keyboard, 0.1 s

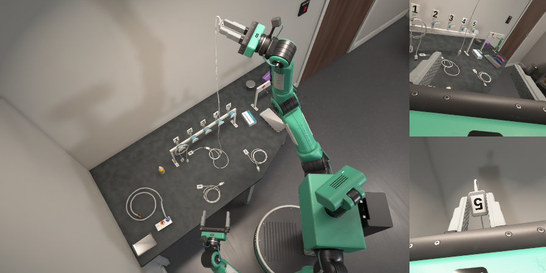R 28 647 751, -89 -24 39, 40 0 92, 27. L -30 1390 311, 13 7 99, 96 -26 -11, 110. Camera 2578, -5 88 47, 100 6 0

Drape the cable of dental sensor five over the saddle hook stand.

R> d6 f6 w5 x4
